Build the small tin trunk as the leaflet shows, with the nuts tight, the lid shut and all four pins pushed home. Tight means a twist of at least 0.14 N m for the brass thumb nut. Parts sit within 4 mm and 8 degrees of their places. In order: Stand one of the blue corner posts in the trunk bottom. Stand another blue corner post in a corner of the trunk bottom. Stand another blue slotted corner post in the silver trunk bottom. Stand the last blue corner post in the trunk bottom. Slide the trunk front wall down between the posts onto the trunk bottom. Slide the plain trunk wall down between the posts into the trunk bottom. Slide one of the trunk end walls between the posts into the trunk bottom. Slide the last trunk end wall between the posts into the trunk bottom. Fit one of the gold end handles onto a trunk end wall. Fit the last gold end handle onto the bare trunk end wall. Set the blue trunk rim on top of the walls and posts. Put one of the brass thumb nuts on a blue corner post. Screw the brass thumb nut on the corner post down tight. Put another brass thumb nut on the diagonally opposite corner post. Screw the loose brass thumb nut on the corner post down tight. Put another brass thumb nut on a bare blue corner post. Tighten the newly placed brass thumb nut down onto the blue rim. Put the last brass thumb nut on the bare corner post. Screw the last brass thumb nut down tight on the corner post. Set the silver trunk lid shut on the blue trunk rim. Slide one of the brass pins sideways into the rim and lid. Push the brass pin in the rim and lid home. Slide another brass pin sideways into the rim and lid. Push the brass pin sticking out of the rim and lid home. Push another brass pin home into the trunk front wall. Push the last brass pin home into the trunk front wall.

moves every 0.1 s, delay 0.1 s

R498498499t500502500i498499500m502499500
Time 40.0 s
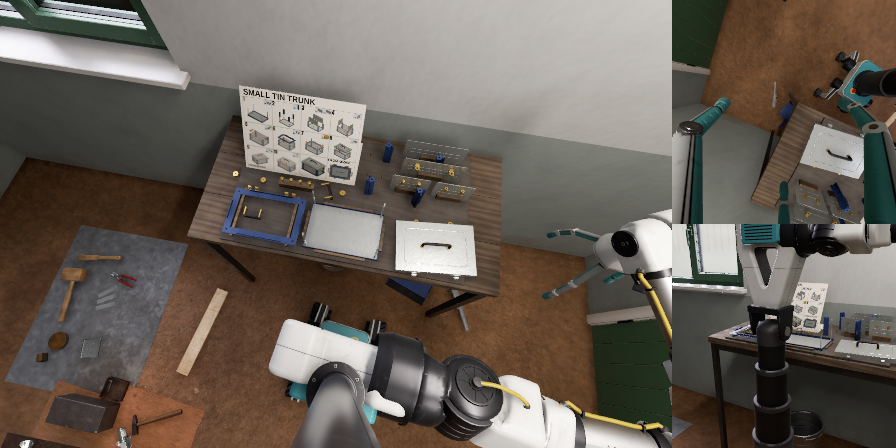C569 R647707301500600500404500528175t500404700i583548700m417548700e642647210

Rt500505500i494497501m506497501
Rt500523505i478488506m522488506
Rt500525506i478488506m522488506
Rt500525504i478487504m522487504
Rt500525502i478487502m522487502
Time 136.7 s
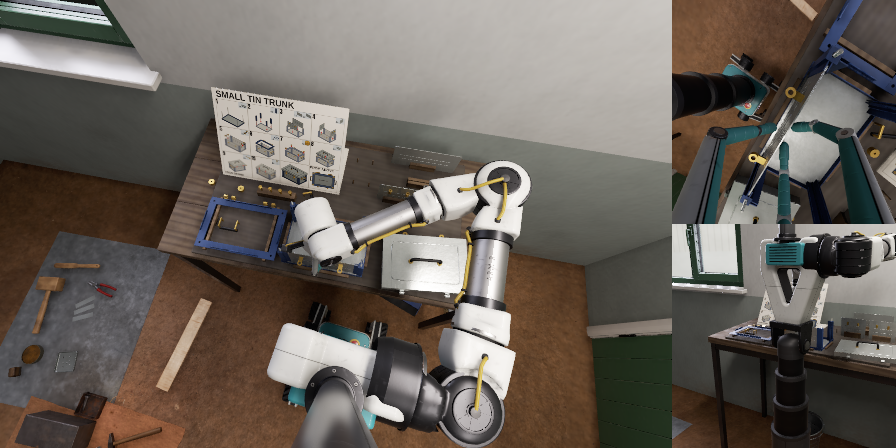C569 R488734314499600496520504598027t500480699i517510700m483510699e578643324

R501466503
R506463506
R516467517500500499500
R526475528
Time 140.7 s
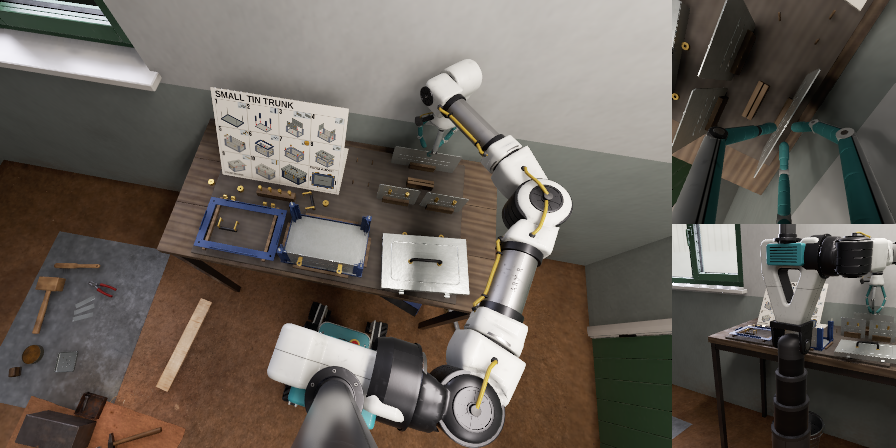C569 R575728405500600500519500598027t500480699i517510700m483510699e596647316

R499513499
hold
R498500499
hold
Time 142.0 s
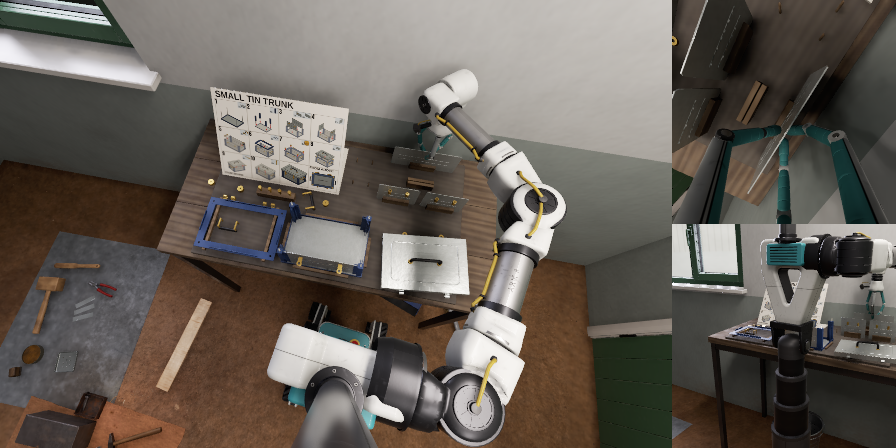C569 R575735405500600500518500598009t500489700i508505700m489506700e596651316

Rt500507499i495497499m505497499
Rt500503499m505497499
Rt500501499m504497500
Rt500507497i492493496m506496497
Rt500514495i484489492m513492494
Rt500519492i478486488m519489490
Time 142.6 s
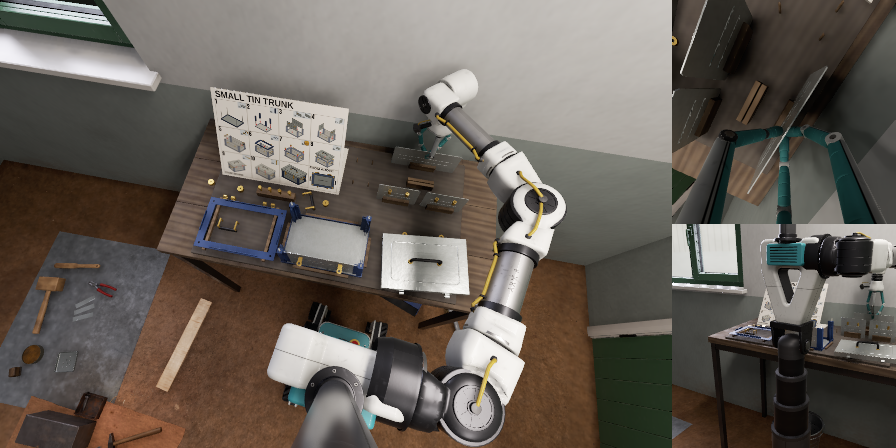C569 R575735405500600500518500598000t500493699i504504700m494504699e596651315

Rt500518493i479486489
Rt500517493
Rt500516494
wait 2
R499488499
R498478499
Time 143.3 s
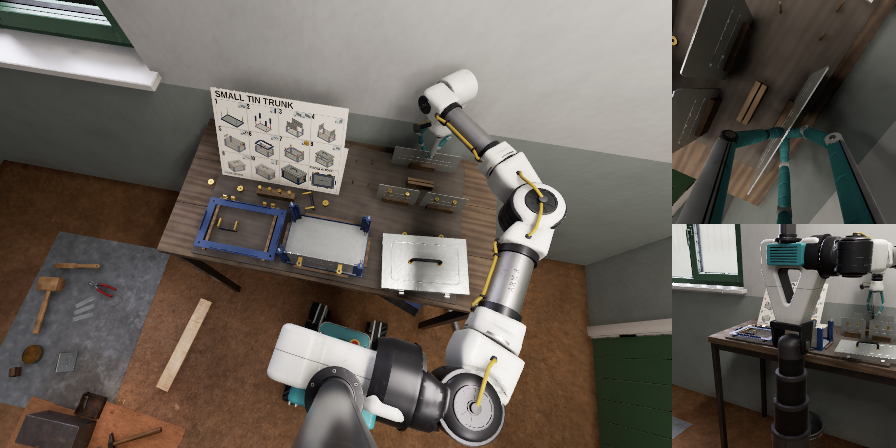C569 R575735405500600500518500598000t500494699i503504699m495504699e596651315

R496468497
R492466494e501482499
R483467488
R472469481
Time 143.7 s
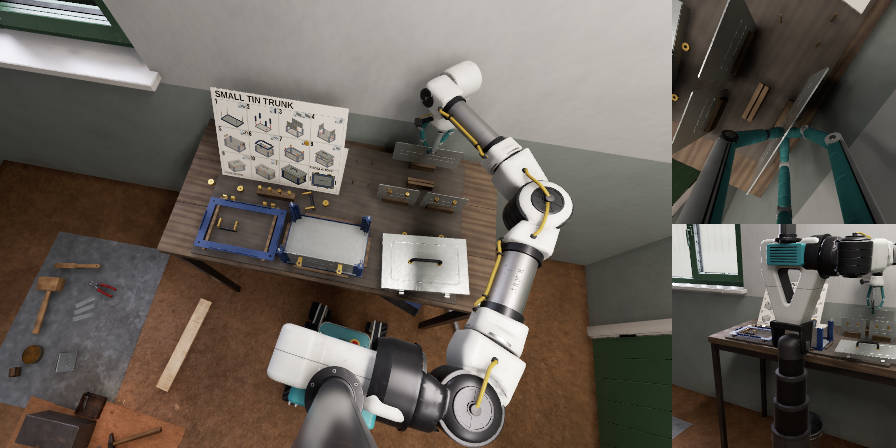C569 R574726405500600500518500598000t500494699i503504699m495504699e597647315

R461471473
R454472469
R450472467e504481495
R449473466
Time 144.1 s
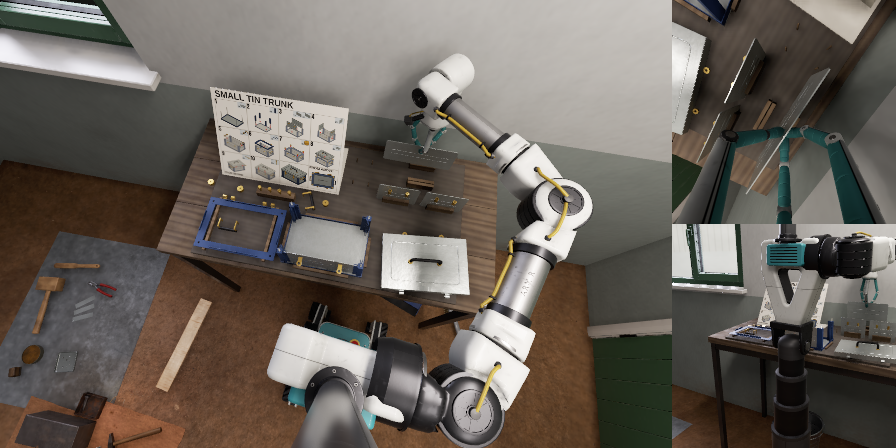C569 R563716397500600500518500598000t500494699i503504699m495504699e600640312

R450472466
R450472466
R450472467
R450472467i480485490m518489491
